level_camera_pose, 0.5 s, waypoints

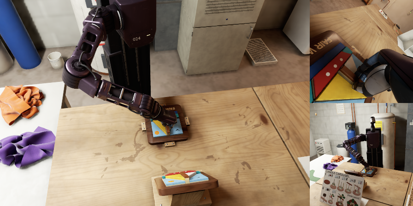R 56 823 545, 0 100 0, 98 0 18, 7, tips 13 28 104, 19 48 105, 5 48 106, -8 35 47, -18 35 43. Base. Camera 874, 0 78 63, 100 0 0
R514706386500600500598500518007t500500500i500500500m500500500r500500500l500500500 B500500500

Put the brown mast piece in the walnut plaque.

R514706386500600500598500518000t501507498i500496499m500497498r500501500
